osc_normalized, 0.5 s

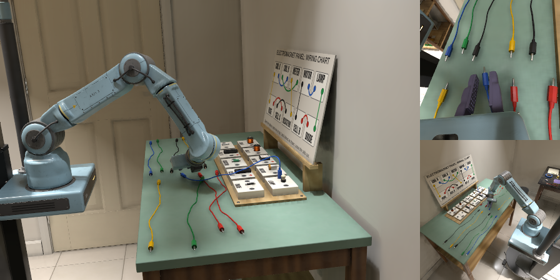R 541 -37 841, -26 78 -56, 95 31 0, 21. Base. Camera 468 -1476 1304, 11 96 -25, 99 -12 -6

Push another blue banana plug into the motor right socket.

[-0.042, -0.013, -0.107, -0.007, 0.012, 0.014, 0.55, 0.000, 0.000, 0.000]
